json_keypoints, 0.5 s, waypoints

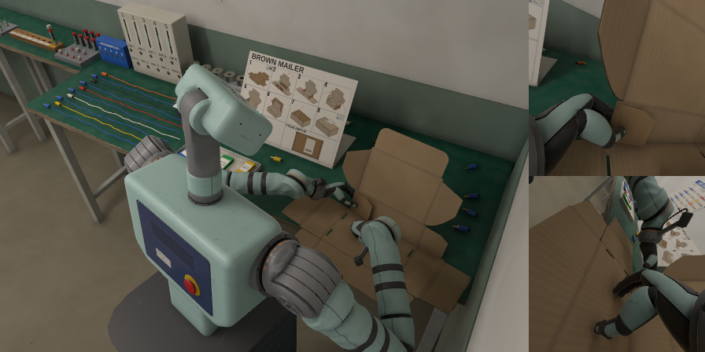R 433 -141 16, 30 -9 -95, 34 94 1, 53, tips 14 5 104, 17 69 105, 3 73 105. L 521 -48 34, 12 -88 -45, -97 -20 14, 0, tips 12 -37 101, 17 -49 105, 3 -49 104. Base. Camera -279 -512 1037, 49 53 -70, 70 -72 -5
{"right": {"points": [397.0, -130.4, 129.9, 420.0, -176.0, 15.2, 445.0, -107.0, 16.3], "thumb": [13.8, 5.1, 104.4], "index": [17.5, 68.8, 104.8], "middle": [3.3, 73.4, 105.0]}, "left": {"points": [506.6, 58.1, 87.8, 511.0, -50.1, 35.1, 530.4, -46.1, 32.3], "thumb": [12.0, -37.0, 101.1], "index": [16.8, -48.8, 104.6], "middle": [3.1, -48.9, 104.3]}, "base": [0.0, 0.0, 0.000]}

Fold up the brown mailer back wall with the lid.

{"right": {"points": [398.8, -133.5, 156.2, 420.3, -181.3, 41.9, 445.9, -110.6, 41.9], "thumb": [12.2, 5.3, 104.0], "index": [19.2, 73.2, 105.6], "middle": [3.4, 73.2, 105.1]}, "left": {"points": [507.2, 57.4, 87.9, 512.0, -50.6, 35.0, 531.4, -46.5, 32.1], "thumb": [15.7, -57.8, 89.7], "index": [16.8, -29.0, 95.0], "middle": [3.8, -40.8, 100.7]}, "base": [0.4, -0.4, 0.001]}
